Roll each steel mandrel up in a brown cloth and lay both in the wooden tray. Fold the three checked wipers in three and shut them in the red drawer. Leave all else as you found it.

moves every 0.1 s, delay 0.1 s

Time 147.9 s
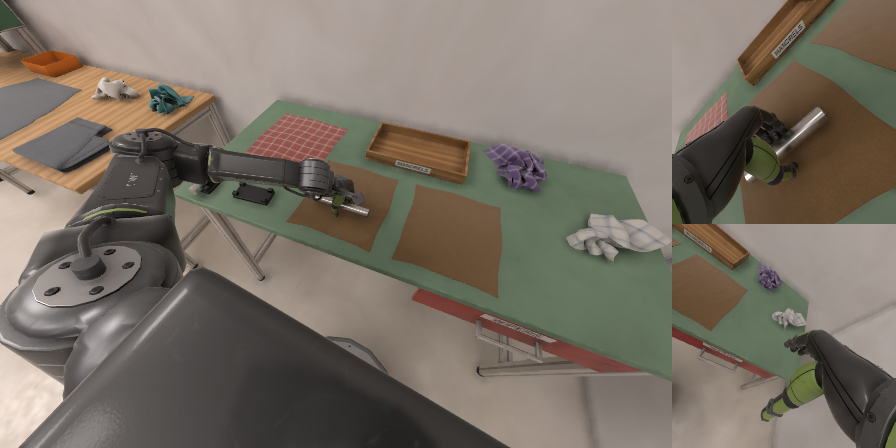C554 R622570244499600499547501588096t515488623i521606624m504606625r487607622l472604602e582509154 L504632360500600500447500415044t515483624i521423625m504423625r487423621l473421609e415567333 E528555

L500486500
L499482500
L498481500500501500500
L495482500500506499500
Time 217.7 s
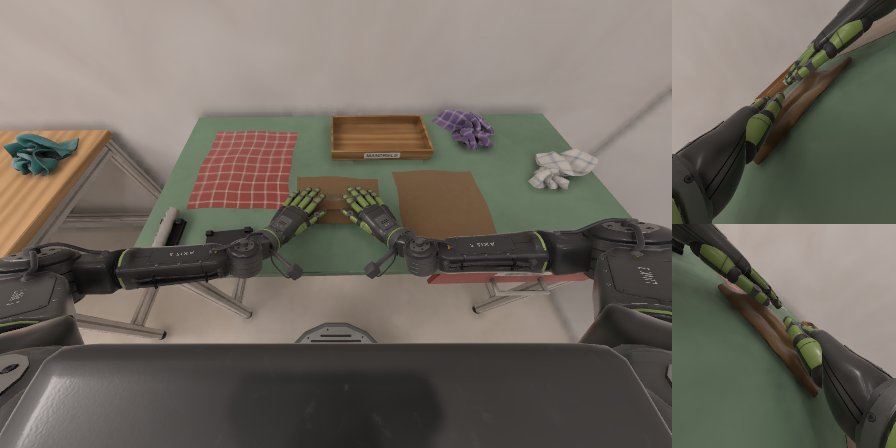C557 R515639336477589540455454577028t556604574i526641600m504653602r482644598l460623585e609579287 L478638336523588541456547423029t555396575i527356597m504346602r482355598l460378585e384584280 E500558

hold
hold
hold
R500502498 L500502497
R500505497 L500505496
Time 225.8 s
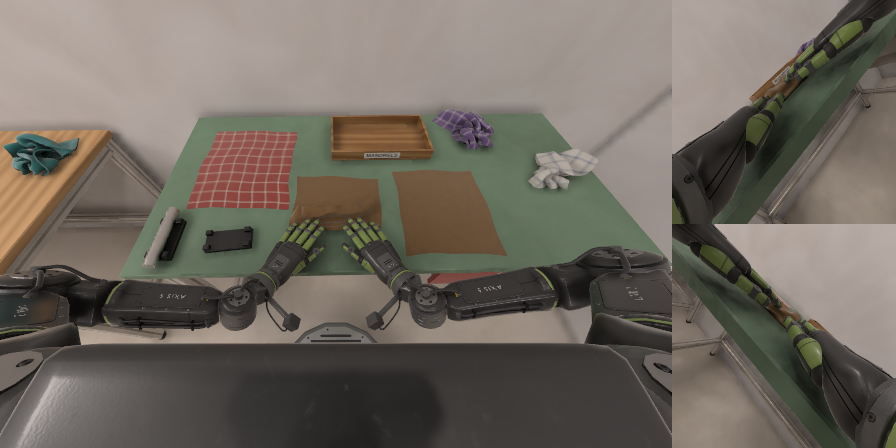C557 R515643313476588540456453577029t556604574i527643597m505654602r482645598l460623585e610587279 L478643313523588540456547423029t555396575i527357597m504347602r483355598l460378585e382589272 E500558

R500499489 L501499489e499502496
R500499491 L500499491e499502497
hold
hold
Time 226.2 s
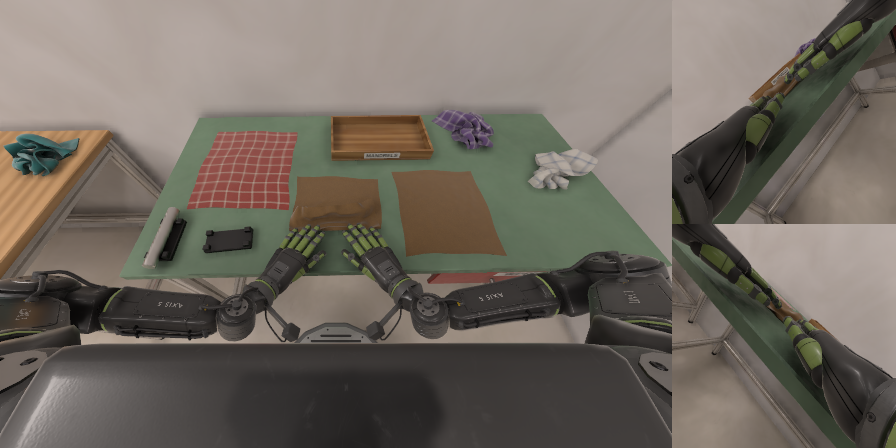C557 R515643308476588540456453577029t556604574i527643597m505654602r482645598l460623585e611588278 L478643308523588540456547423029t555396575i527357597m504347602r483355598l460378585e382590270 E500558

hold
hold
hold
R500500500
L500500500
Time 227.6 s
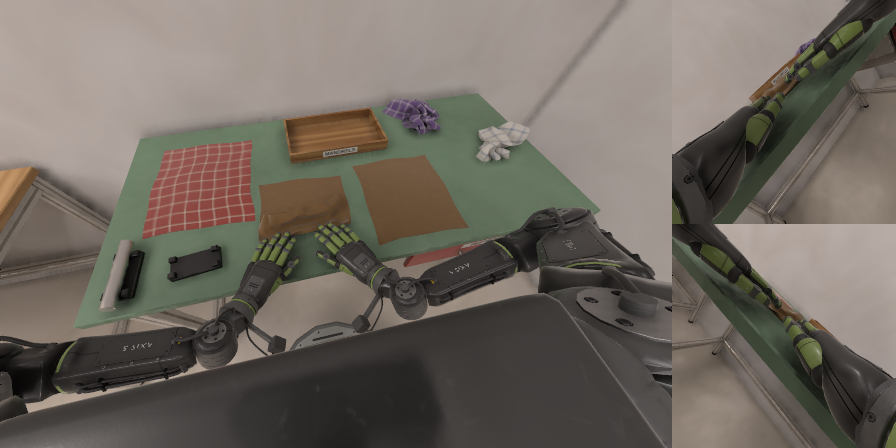C557 R500644310469588535441453566029t556604574i527643597m505654602r482645598l460623585e599588300 L463643303514588544473547416029t555396575i527357597m504347602r483355598l460378585e377590245 E488558

E434500
hold
hold
hold
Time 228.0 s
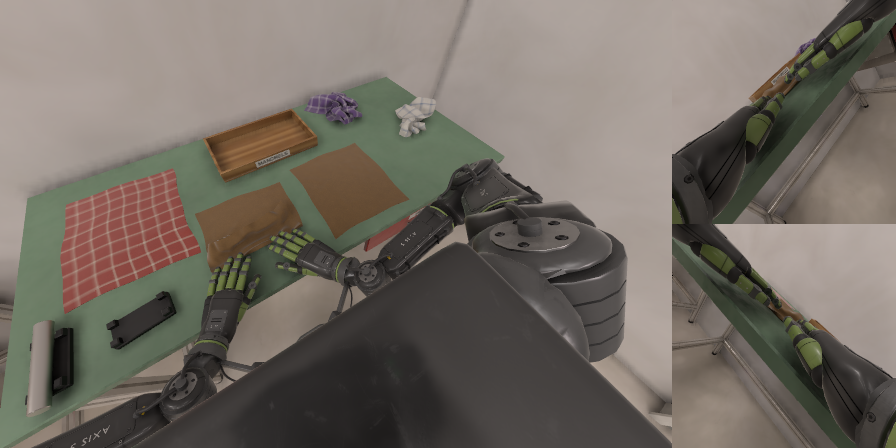C557 R474644306459588522422453542029t556604574i527643597m505654602r482645598l460623585e572588330 L443643287499588547502547412029t555396575i527357597m504347602r483355598l460378585e380590204 E469558

hold
hold
hold
R499489502501503497500 L499489502498497502500
R498479504502506493500 L497480504495494504500
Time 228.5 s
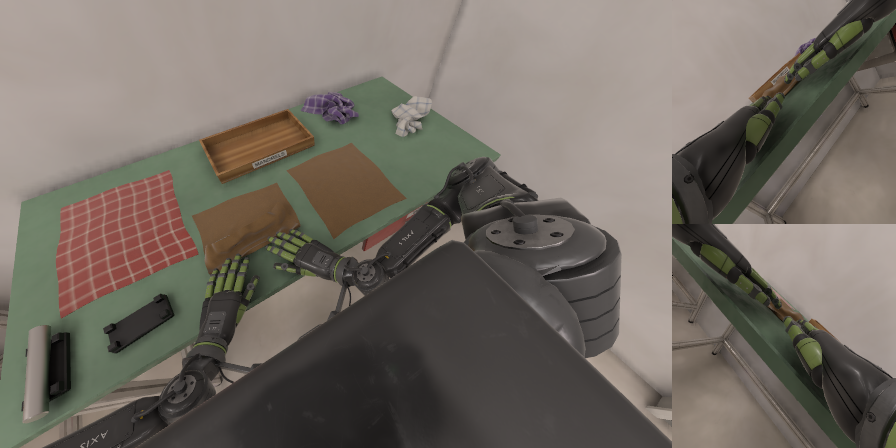C557 R474643306459589522422454542029t556604574i527643597m505654602r482645598l460623585e571588331 L442643287498589546503546411029t555396575i527357597m504347602r483355598l460378585e380590203 E468558

R498473506502508491500 L495474506493492506500
R497472509502509491500 L493473507492491507500
R496473511500509491500e475494512 L492473509491491504500e501498530
R495473514497509491500 L491474510491491501500e498493530
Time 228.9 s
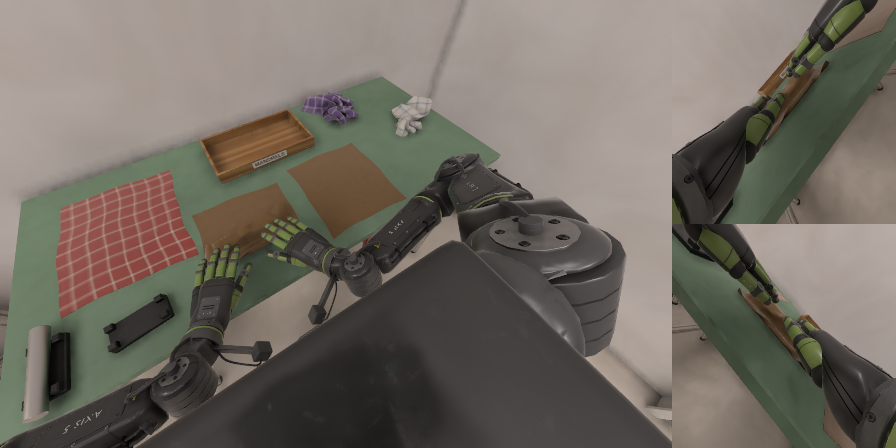C557 R473632310474592528422463551029t556604574i527643597m505654602r482645598l460623585e565588334 L439632289486592535511537408029t555396575i527357597m504347602r483355598l460378585e381590211 E468558

R494473517492509492500 L488475512490491496500
R493474520487508494500 L486475514490492491500
R492475522485508496500 L484476515490492489500
R492477524485508496500 L484477516490492488500
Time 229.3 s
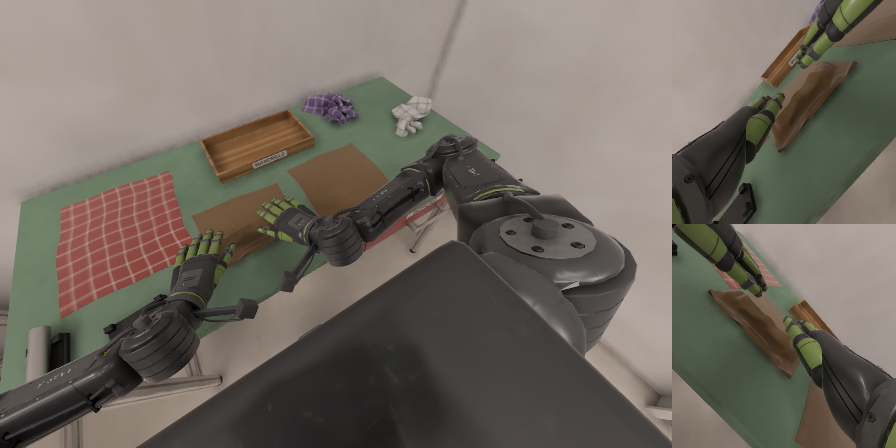C557 R471623317486597520426477563029t556604574i527643597m505654602r482645598l460623585e558581339 L434623294489597521524524406029t555396575i527357597m504347602r483355598l460378585e379585221 E468558

R491479526486508496500 L483479517490492488500
R489481527486507497500e498478507 L483481518490493489500
R489484527486507497500 L483484518491493490500
R489486527488507497500 L483486518492493491500
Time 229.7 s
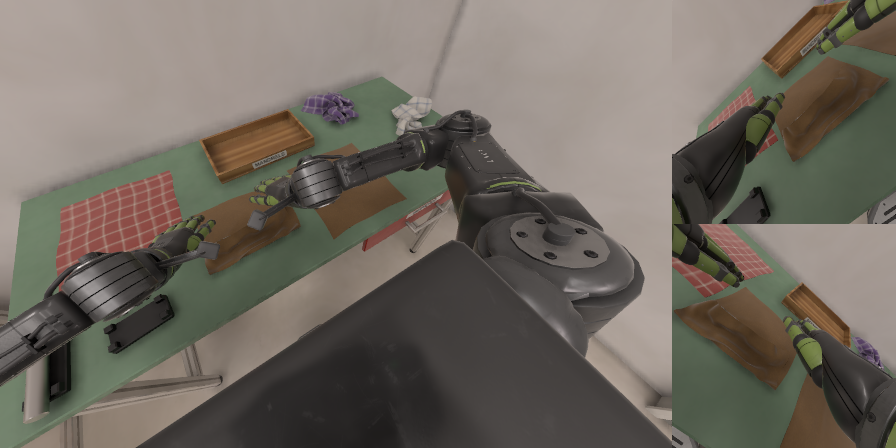C557 R467614328493600499433496574029t556604574i527643597m505654602r482645598l460623585e557571342 L427615301504600505537504407029t555396575i527357597m504347602r483355598l460378585e376577225 E468558

R490489524489505497500 L485489517493494492500
R491491520491504498500 L487491514494495493500
R495495512495503499500 L493495508497497496500
L498498502
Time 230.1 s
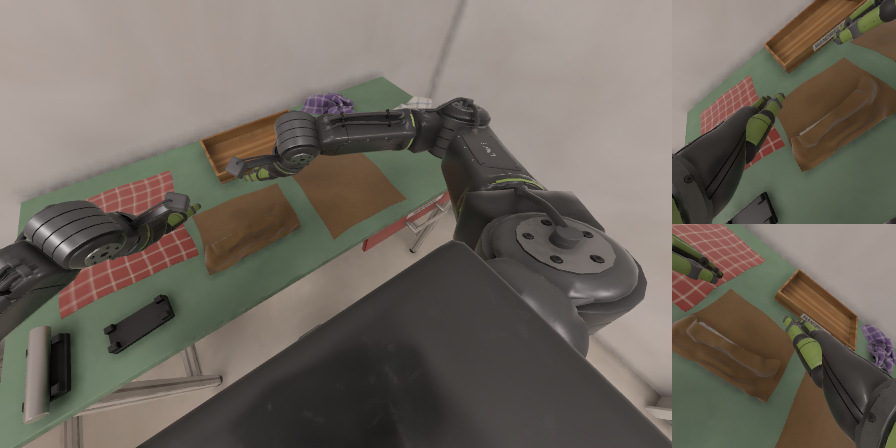C557 R462610338497598482440513579029t556604574i527643597m505654602r482645598l460623585e554567344 L421610308517598494545487412029t555396575i527357597m504347602r483355598l460378585e376573229 E468558

hold
hold
R501499499 L500499499500500500500
hold
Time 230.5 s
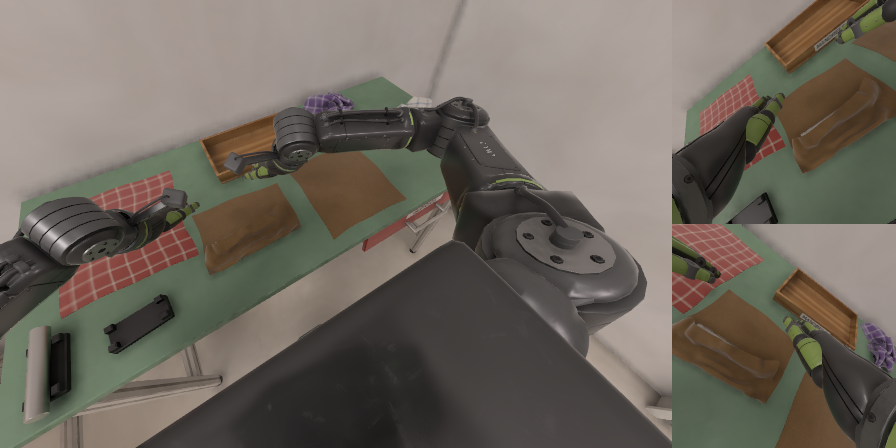C557 R462609339497598481440513579029t556604574i527643597m505654602r482645598l460623585e554566344 L421610309518598494545487412029t555396575i527357597m504347602r483355598l460378585e376573229 E468558

Lt503502501i500502502
Lt519519511i499509510m501507506r500508508l500501502
Lt522547529i498521519m501521516r502547523l502519515
Lt500575543i498529522m502535520r505590505l511562514
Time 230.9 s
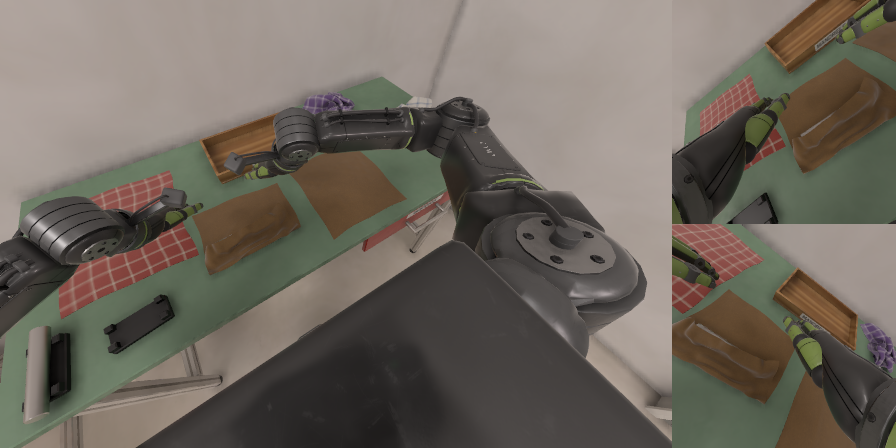C557 R462609339497598481440513579029t556604574i527643597m505654602r482645598l460623585e554566344 L420610309518598494545487412034t567406581i526362603m505351607r483362604l460379587e376573229 E468558

Lt456588539i498527517m501535515r506588464l518578483
Lt446569520r505551449l513556460
Lt456540503m500512502l511519466
Lt480518497r501502490l504502487
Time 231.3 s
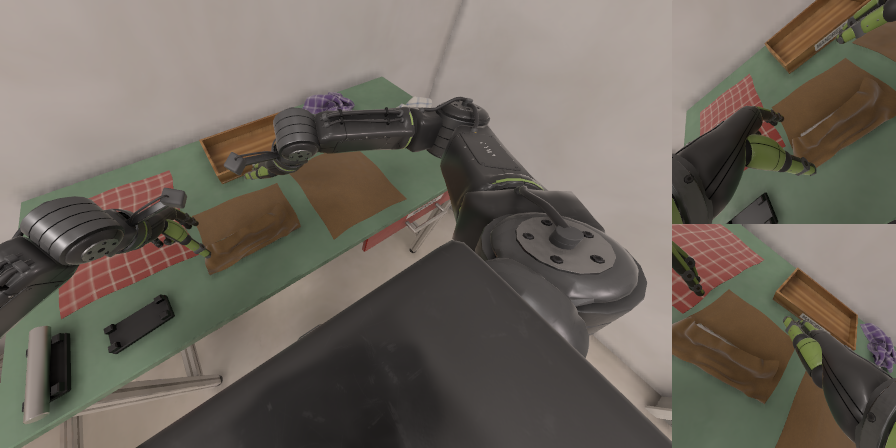C557 R462609339497598481440513579029t556604574i527643597m505654602r482645598l460623585e554566344 L420610309518598494545487412089t537495626i524392623m506389625r489459579l475460576e376573229 E468558

Lt490507498r500500495l502500495
Rt502499501i500499502 Ll501499496
Rt517484510i499492510m500494506r500493506l500499501 Lr500500498l500500498
Rt522456528i498479519m501480516r502459522l502485512 Lr500500499l500500499
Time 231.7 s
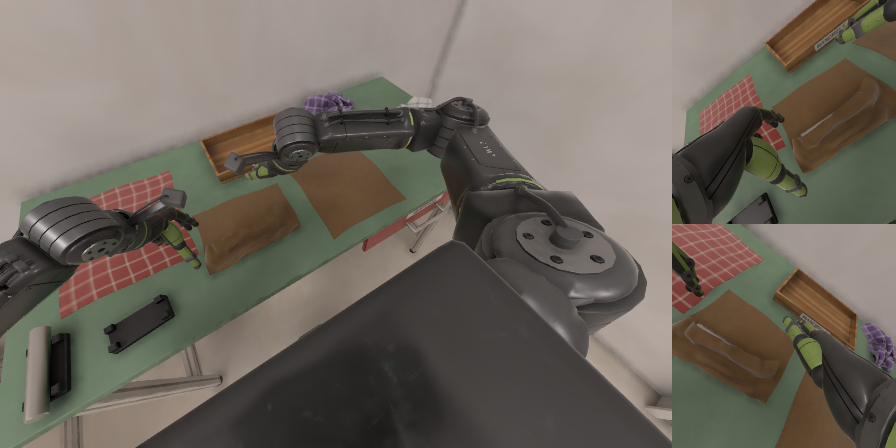C557 R462609339497598481440513579030t558603575i527643598m505653602r482644598l460622585e554566344 L420610309518598494545487412096t515512623i524393624m506394625r490460566l479461560e376573229 E468558

Rt503428543i497471522m501470520r505414508l510442516
Rt461412540i498473516m501463515r507409464l517422488
Rt446428523i499484508m501473508r506444447l514440461
Rt455458505l512478461
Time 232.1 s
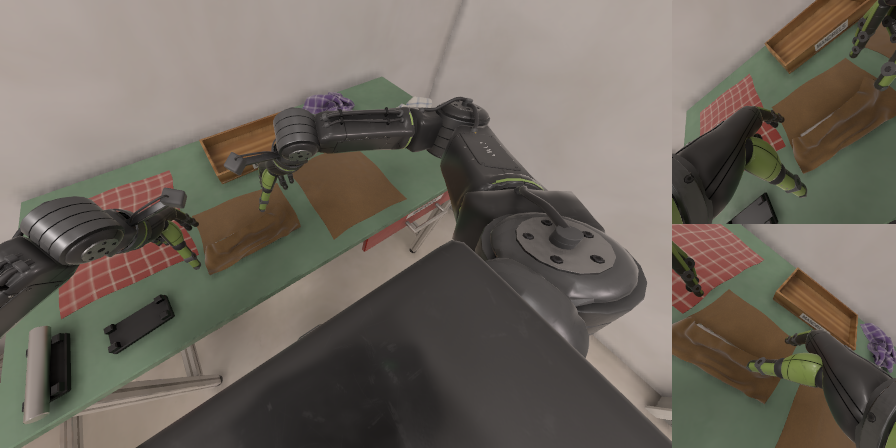C557 R462610339497598481440513579070t563532619i524612622m506621623r488555604l466561599e554566344 L420610309518598494545487412096t515512623i524393624m506394625r490460566l479461560e376573229 E468558

Rt477480497l504498482
Rt489492498r500500497l502500495
R500499501499500500500t495510500i500490501m500489500l501500498 L500499500499500499500t500490501i500515501m500511500
R498499503498501499500t498512501i500489501m500487500 L499499503498500498500t500488501i500516501m500512500
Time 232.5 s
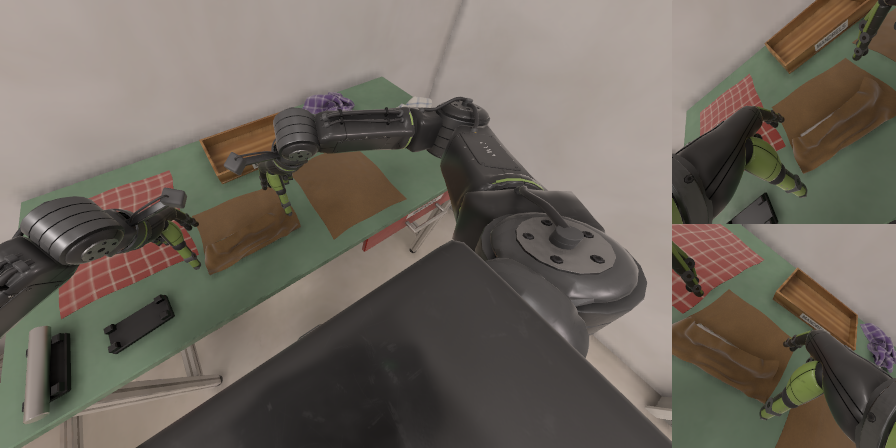C557 R462610339497598481440514579096t516489623i524605625m506606626r490540566l479539560e554566344 L420610309518598494545486412096t515512623i524394624m506394625r490460566l479461560e376573229 E468558

R496499506496501498500t500513501i500488500m500489500 L497499505497499498500t500487501i500513500m500512500
R495499507495501497500i500489500m500488500 L496500506495499497500t500488500i500512500m500512500
R496500508495501496500t500502498i500489500m500488500 L495500507494499496500t500488500i500513500m500512500
R496500508495501496500t499502498i500488500m500488500 L495500507495499496500t500489500i500512500m500512500e502495510
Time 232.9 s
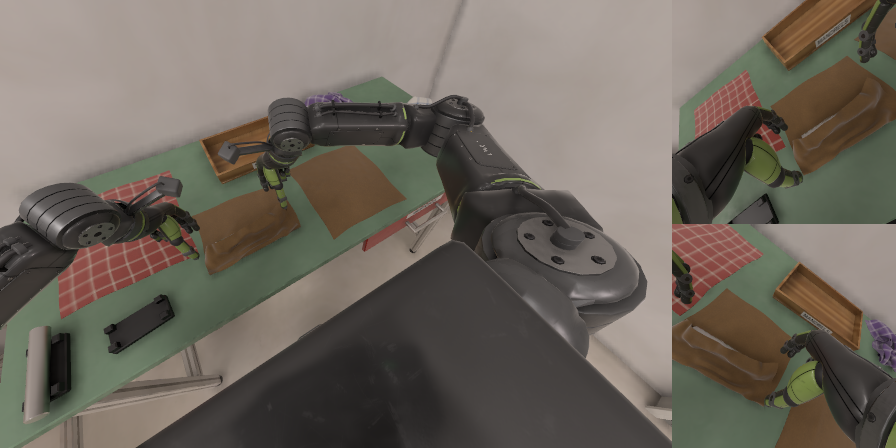C557 R460610341501597475442521579069t516504626i524588626m506589626r490540566l479539560e552566344 L419610311522597488545479413065t515494625i523416625m506412625r490460566l479461560e376572231 E468558

R495500508494501497500t499508499i500489500m500488500 L495500507495498497500t500489500i500512500m500512500
R495500507493502497500t500511500i500488500m500488500 L496500507494498496500t500490500i500510500m500512500
R495500508493502496500t500512500i500495500m500489500 L496500507493499496500t500490500i500505500m500510500
R495501509494501496500t500511500i500494500m500494500 L495501507493499496500t500496500i500503500m500505500
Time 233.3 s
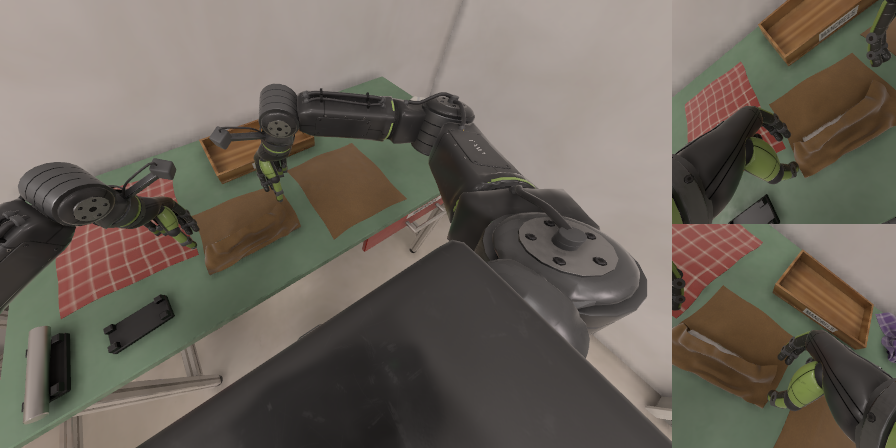C557 R458610345505594466445532577045t515513624i524573626m506573626r490540566l479539560e547566345 L417610314528594480546468417037t515481625i523430625m506427625r490460566l479461560e377571236 E468558

R495501508494501496500t500510500m500497500 L495502507494498496500t500497500m500503500
R495502507493502496500t500504499i500495499m500496498 L495502507494498495500
R496502507493502496500t500502500i500499500m500499500 L496502507493499495500t501492498i500504499m500505498r500499499l500500498
R496503506493501496500t500505499i500497499m500497499r500500499 L496502506493498495500t500498500i500501500m500501500r500499500l500500499
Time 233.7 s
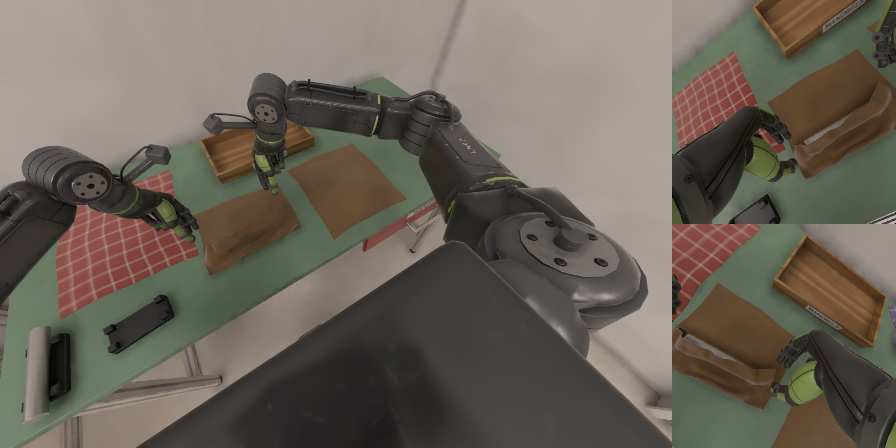C557 R456611348511589456449543575030t515523624i524568625m506567625r490540566l479539560e541565345 L415611317535589471545457422030t515477625i523432625m506432625r490460566l479461560e379571240 E468558

R497503506492501496500t501514497i499493498m500494498r500500497l500500498e485497500 L496503505493498496500i500499500m500499500
R497503506492502495500t500501500i500499500m500501500r499500500l501500500 L496503505493498496500r500500501
R497503506493502495500i500504501r500500501l500500501 L497504505493499495500l501500501
R497504504494501496500l500500501 L497504505493499495500
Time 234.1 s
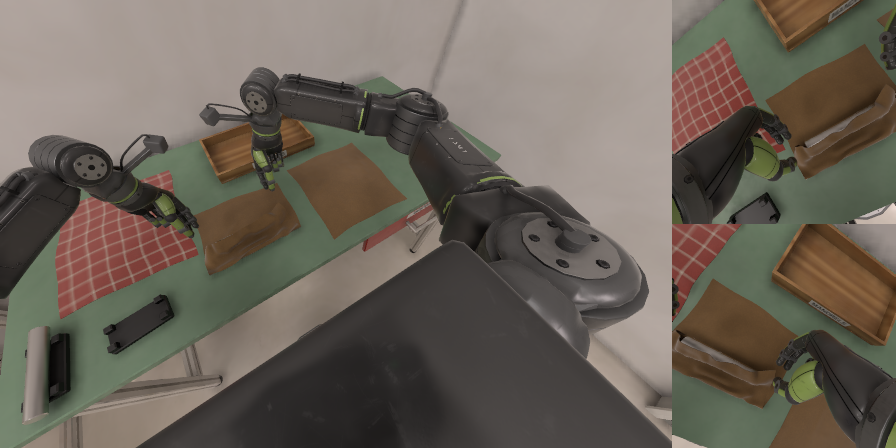C557 R455612351516582445455555570021t515529623i523565625m506565624r490540565l479539559e535564345 L414613320542582462543445428028t515475625i524432625m506432625r490459566l478461559e381570245 E468558

R497504504494501496500t500498501 L497504504494499496500
R498505504494502497500 L498504503494499497500
R499506503495501497500 L499506502495499497500
R499510502495500497500 L499510502496499497500
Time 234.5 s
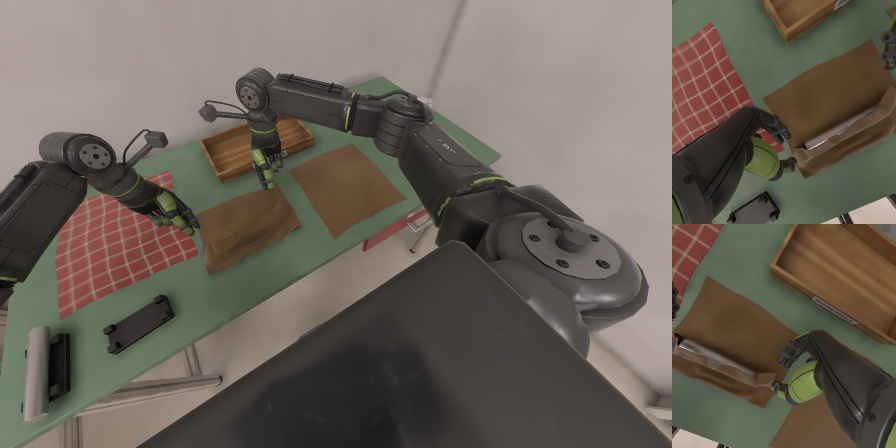C557 R454615353519576437459564565028t515525624i523569625m506568625r490540566l479539560e529565344 L413615321548576455540436435028t515475625i524432625m506432625r490459566l479461560e385571250 E468558

R499514501496500498500 L499513501496499498500
R499517501497500498500 L499516501497500498500
R500517501498500498500 L499516501497500498500
R500516500498500499500 L500515500
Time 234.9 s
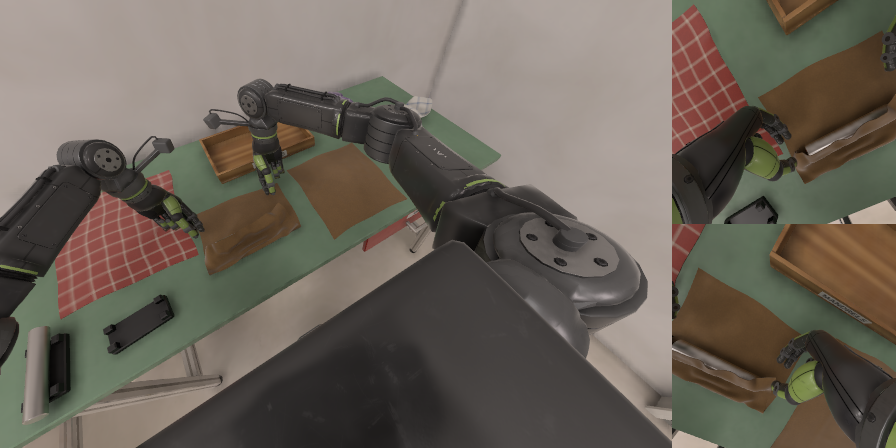C557 R453621353522571433462570561028t515525624i523569625m506568625r490540566l479539560e525567342 L412621322551571451538431439028t515475625i524432625m506432625r490459566l479461560e387573253 E468558

R500512500499501499500 L500511500499500500500
L500506500499500500500
R501500499500500500500
R501499499
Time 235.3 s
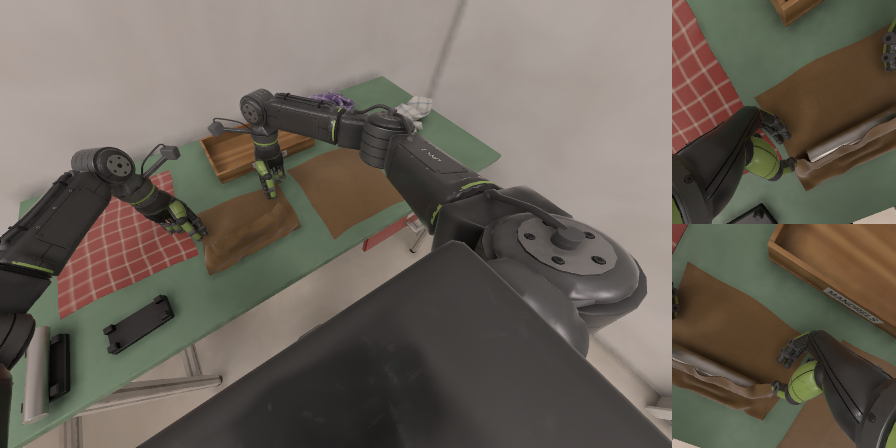C557 R453625354522569431463571560028t515525624i523569625m506568625r490540566l479539560e522570341 L412625323552569450537429440028t515475625i524432625m506432625r490459566l479461560e389575254 E468558

hold
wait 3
L501498498
R501498498
hold
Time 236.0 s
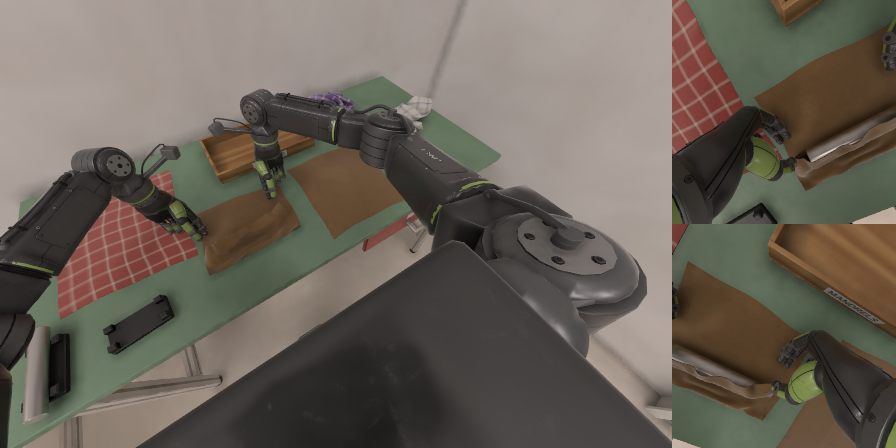C557 R453625354522569431463571560028t515525624i523569625m506568625r490540566l479539560e522570341 L412625322552569450537429440028t515475625i524432625m506432625r490459566l479461560e389575254 E468558

hold
hold
R503501497 L502500497
R505502495 L504502495
R507503494 L505503493
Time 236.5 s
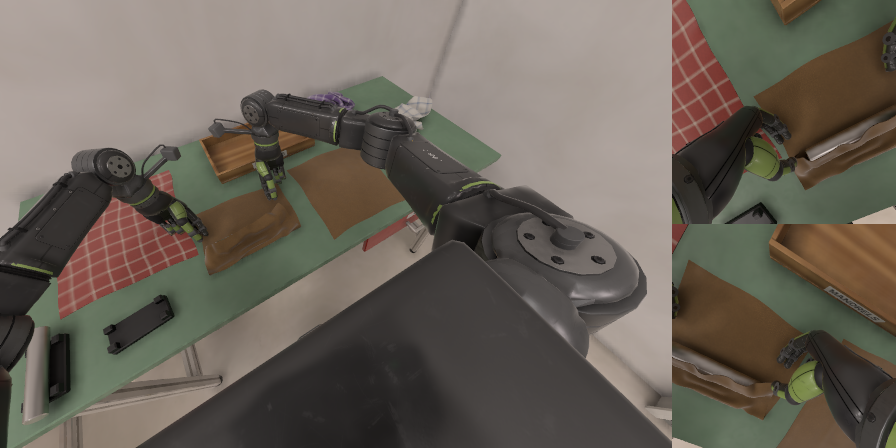C557 R454626353522569431463571560028t515525624i523569625m506568625r490540566l479539560e523570341 L412626322552569450537429440028t515475625i524432625m506432625r490459566l479461560e389575254 E468558

R507502493 L506502492
R507501492 L506501491e496500494
R507499490 L506500490
R507499490 L506499490m501499501
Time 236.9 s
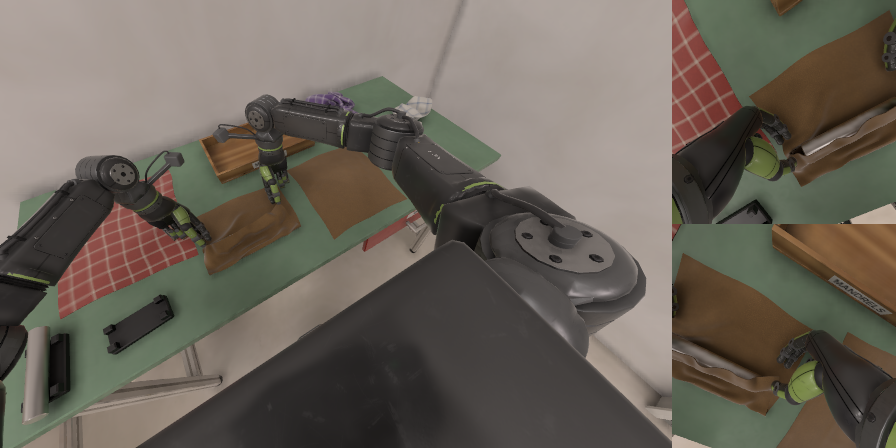C557 R456627350522570432463571560028t515525624i523569625m506568625r490540566l479539560e527571342 L414627319552570450538429440028t515475625i524432625m506433625r490459566l479461560e387576251 E468558

R506499490 L507500490m501498501
R506499491 L507500490
R506498491e506499501 L506499490
R505499491e505498501 L505499491
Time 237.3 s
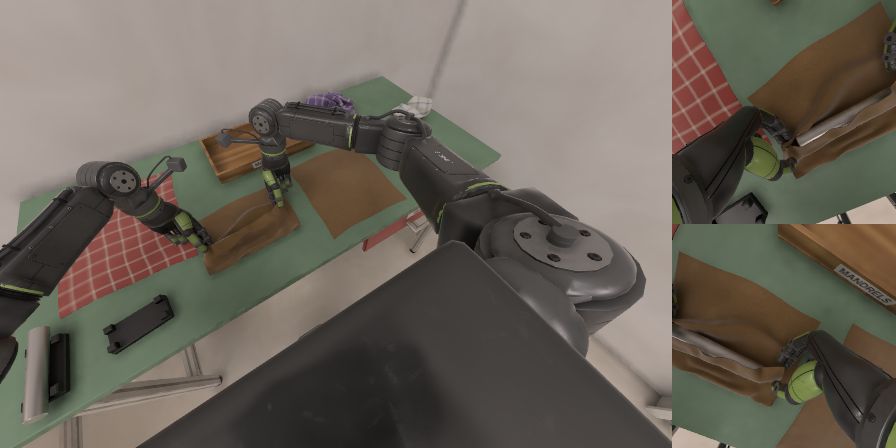C557 R459627346522569432463571560028t515525624i523569625m506568625r490540566l479539560e531572342 L417627315551570450538429440028t515475625i524432625m507433625r490459566l479461560e385577248 E468558

R504499492 L504500493
L502500495
Lm499498501
hold
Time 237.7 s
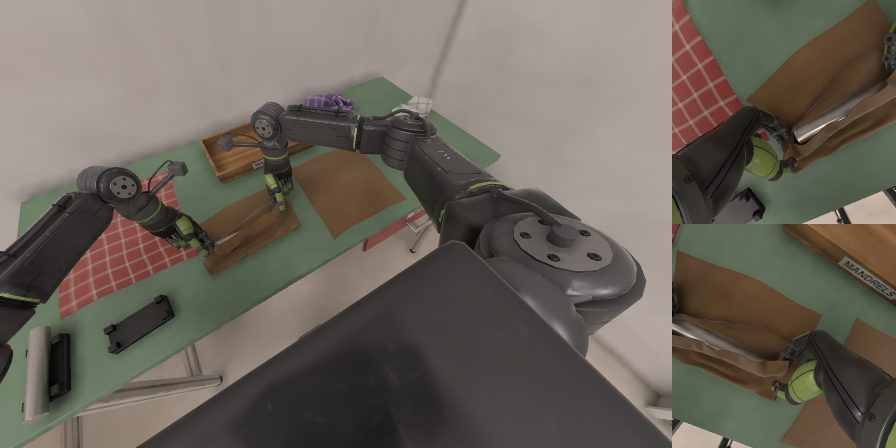C557 R460627344522569431463571560028t515525624i523569625m506568625r490540566l479539560e533572343 L418627313552570450538429440028t515475625i524432625m507432625r490459566l479461560e384577246 E468558

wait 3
Rt500506500i500496500m500496500 Lt500494500i500504500m500504500
Lm500505500
Rt500506500i500495500m500496500 Lt500494500i500504500m500505500
Rt500505500i500495500m500496500 Lt500495500i500504500m500506500
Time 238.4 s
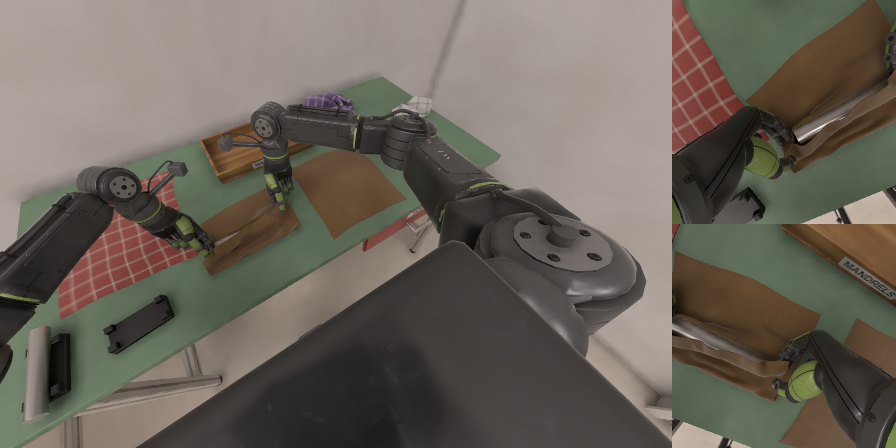C557 R460627344522569431463571560021t515530625i523566625m506565625r490540566l479539560e533572343 L418627313552569450538429440021t515471625i524435625m506436626r490459566l479461560e384577246 E468558

Rt500504500i500495500m500496500 Lt500495500i500504500m500506500
Rt500504500i500495500m500496500 Lt500495500i500504500m500506500
Rt500505500i500495500m500496500 Lt500495500i500505500m500506500
R501499499t500505500i500495500m500496500 Lt500495500i500505500m500506500
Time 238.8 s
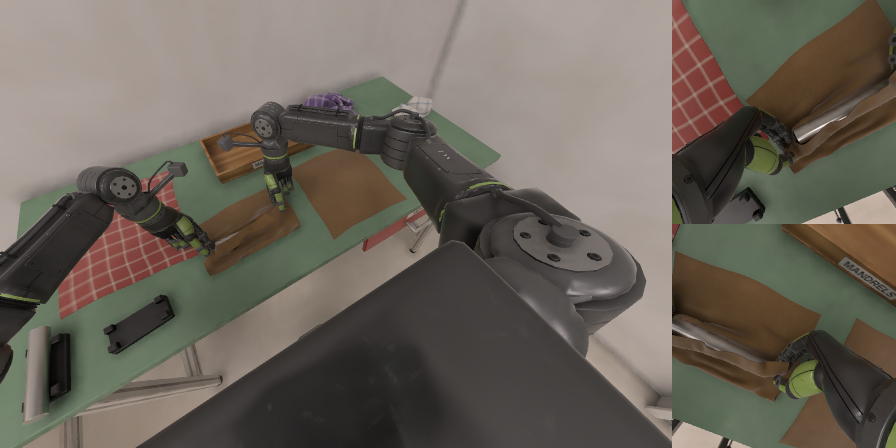C557 R460627344522569431463571560010t515535625i523560625m506560625r490540566l479539560e533572343 L418627313552569450537429440009t515465625i524439625m506443626r490459566l479461560e384577246 E468558

Rt500505500i500495500m500495500 Lt500495500i500505500m500506500
Rt500505500i500495500m500495500 Lt500495500i500505500m500506500
Rt500506500i500494500m500495500 Lt500494500i500505500m500505500
Rt500506500i500494499m500495500 Lt500494500i500506500m500504499
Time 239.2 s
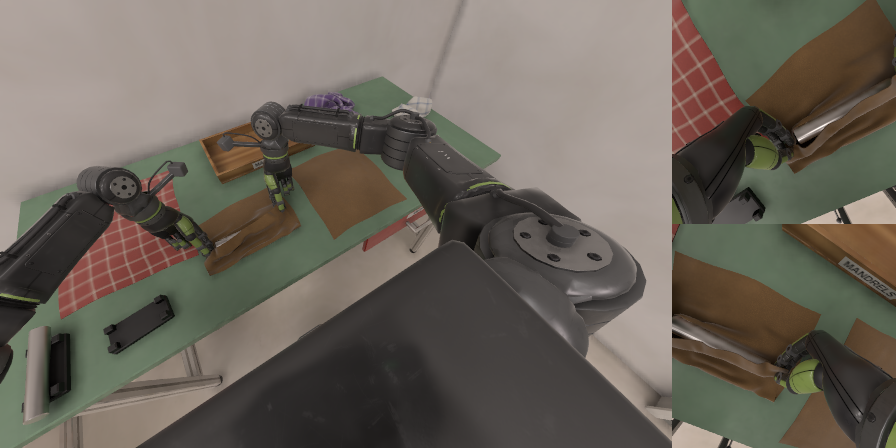C557 R460627344522569431463571560000t515541625i524554626m506554625r490540566l479539560e533572343 L418627313552569450537429440000t515460625i524445626m506450626r490459566l479461560e384577246 E468558

Ri500494498m500494500 Lt500494499i500506499
Rt500503498m500493499 L501499499i499504499m500504498
Rt501517495i497493498m499494496r500500499l500500499 Lt501483494i498507497m499509495r500500498l500500499
Rt502529489i495489496m498489493r500500497l501500497 Lt502472489i496512495m498514492r500500497l500500497
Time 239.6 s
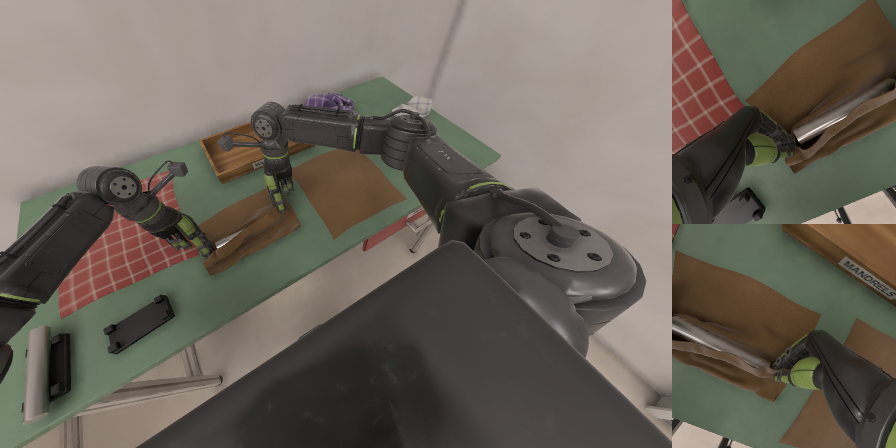C557 R460627344522569431463571560000t515540626i525550626m507551627r490540566l479539560e533572343 L418627313552569450537429440000t515458626i524450626m507451627r490459566l479461560e384577246 E468558

Rt504538483i494485493m498486490 Lt503466484i495515493m497517490r500500497
Ri495483492r500500497l501501497 Lr500500497l501500497
Rr500500497 Lr500500497
Ri493487494r500500497l500500498 Lr500500497l501499498
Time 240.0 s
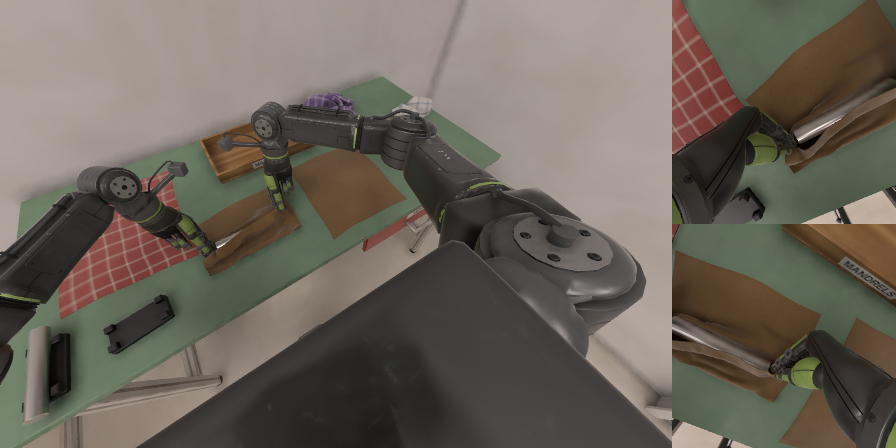C557 R460627344522569431463571560000t514544625i526548625m506552626r490540563l479539557e533572343 L418627313552569450537429440000t516454625i525451625m507453626r490460563l479461557e384577246 E468558

Rr500500497l500500498 Lr500500497l500499498
Ri496484493r500500497l500500498 Ll500500498
Rl500501498 Lr500499497l500500498
Rr499501498l500501498 Ll500499498
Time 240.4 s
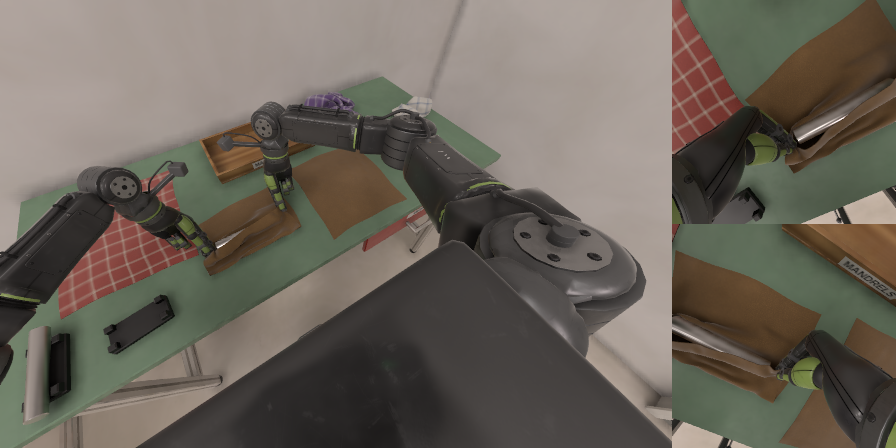C557 R460627344522569431463571560000t512545625i518553626m505553626r491540559l479540554e533572343 L418627313552569450537429440000t516454625i526451625m507453626r490460560l479460554e384577246 E468558

Lm497514491r500499498
Rr500501499l500501499 Lr500499498l500499499
R500497501r500501499l500501499 L499497501l500499499
R499495502 L497495503r499499499
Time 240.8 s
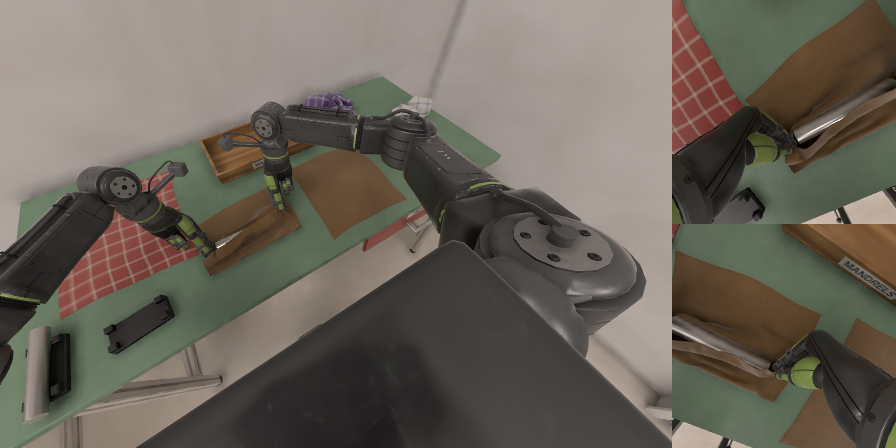C557 R460627344522569431463571560000t514544625i524551626m506553626r490541557l478541552e533572343 L418627313552569450537429440000t516454625i526451625m507453626r490458557l478459552e384577246 E468558

R497493504r500502499 L496493504r499499499
R497493505 L495493505
R497494506 L495494506
R497495507501500500500 L495495507501500500500
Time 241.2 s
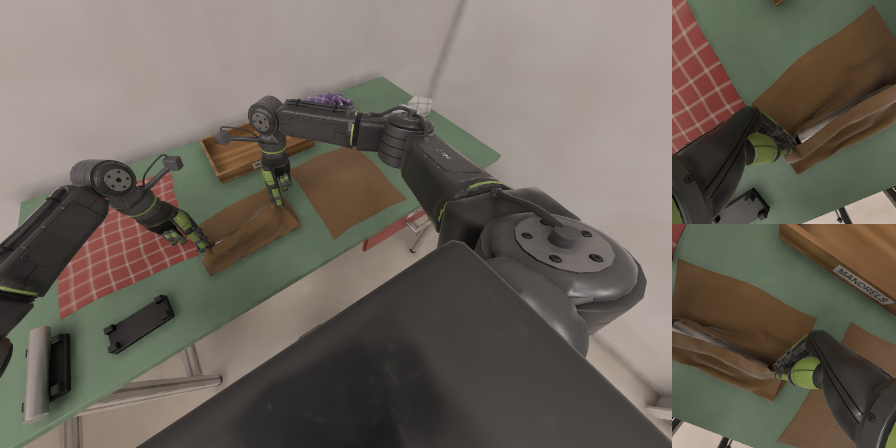C557 R459625346522569431463571560000t514544625i524551626m506553626r490543556l478542551e532571343 L416625315552569450537429440000t516454625i526451625m507453626r490457556l478458551e385576248 E468558

R497496507502500501500 L495496507502500501500
R496496507502500501500 L494496507502500502500t499502500i498498500m500497499r500500501
R496497507502500501500 L494496507502500501500t499503499r500501504l501501503
R496497507502500501500 L494497507502500501500t499502499r500502506l501502505
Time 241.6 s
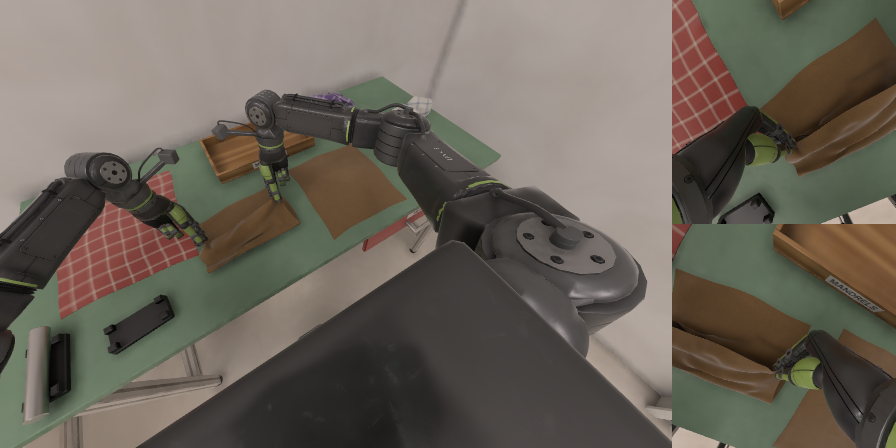C557 R457623350522571433462569561000t514544625i524551626m506553626r490543556l478542551e530570343 L413623318551571451538431439000t516456625i525449626m507450626r490458556l478458551e386575250 E468558

R497498507502500501500 L496498507502500501500t500490496i497506498m499504498r500501504l501501503
R497498506502500501500 L497498506t500485495i497508497m499506497r500499497l500499498
R499499503501500501500 L498499503501500501500t500494498i499504499m499502499r500499497l500499498
Lt500498499i500502499m499500500l500499498
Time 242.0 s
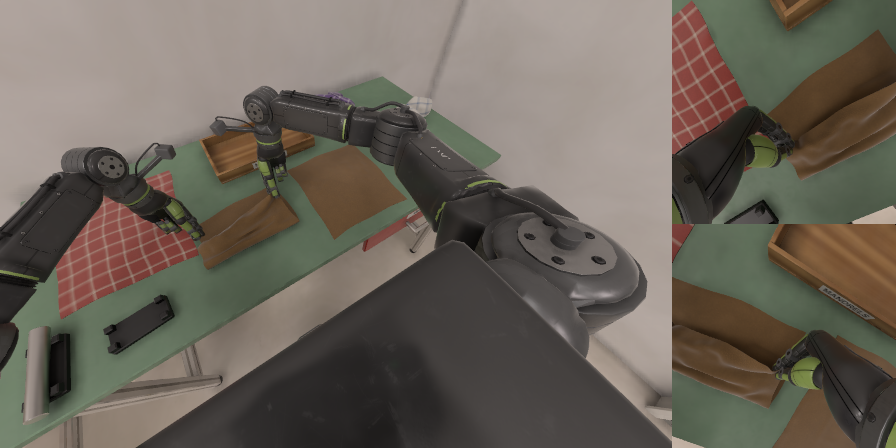C557 R455623353521573435461567563000t514544625i524551626m506553626r490543556l478542551e528569342 L411623322550572453539432437000t516455624i524449626m506450625r490458559l478459553e387574252 E468558

R501499499 Lt500499499r500500502l501501501
Lt500498499r500501503l501501503
Lt500496498
Lr500500501l500500501
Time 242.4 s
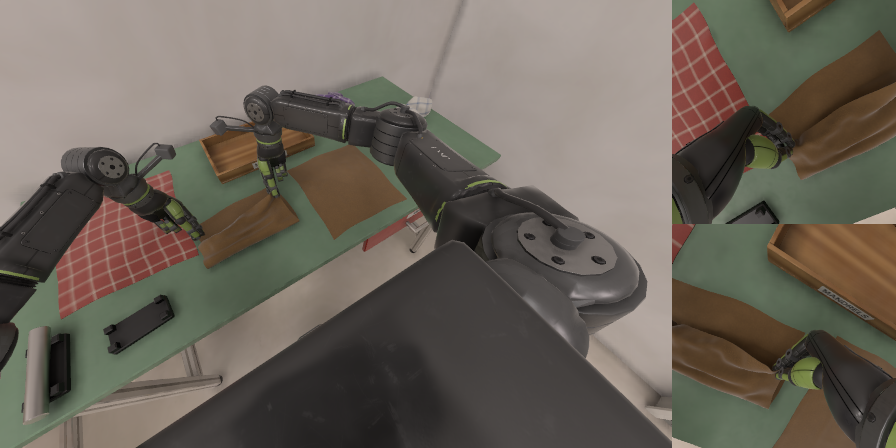C557 R455623353520573435461567563000t514544625i524551626m506553626r490543556l478542551e528569343 L411623322550573453539433437000t516457624i524449625m505450625r490459561l479460555e386574252 E468558

E510500
Lt500497499 E535500
E568500
E594500
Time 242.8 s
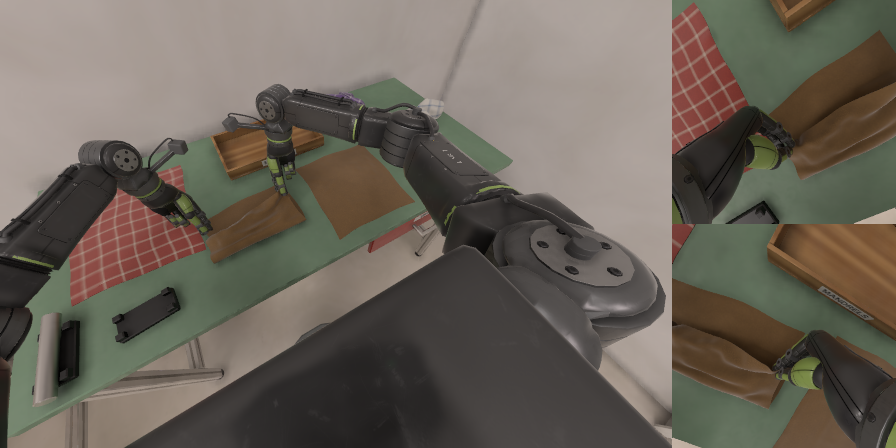C557 R464623356515573433466567566000t514544625i524551626m506553626r490543556l478542551e536569340 L418623328546573449534433434000t516456624i524449625m505450625r490459561l478460555e388574260 E473558

E603500
E590500
E560500
hold
